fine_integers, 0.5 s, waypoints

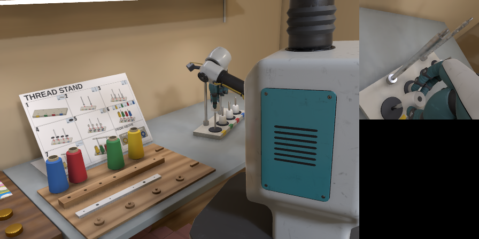R 456 -626 135, 0 0 -100, 42 -91 0, 23, tips 16 27 124, 24 65 125, 6 65 125, -10 43 56, -22 42 51. Base. Camera -82 506 523, 50 -80 -34, -85 -52 -5
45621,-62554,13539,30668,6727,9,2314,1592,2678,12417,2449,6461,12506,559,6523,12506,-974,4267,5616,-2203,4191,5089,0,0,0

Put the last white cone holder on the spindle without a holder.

45649,-62616,12518,30660,6734,2,845,1620,4055,12108,2347,5847,12326,616,5905,12308,-983,4287,5613,-2168,4184,5106,1,-1,1
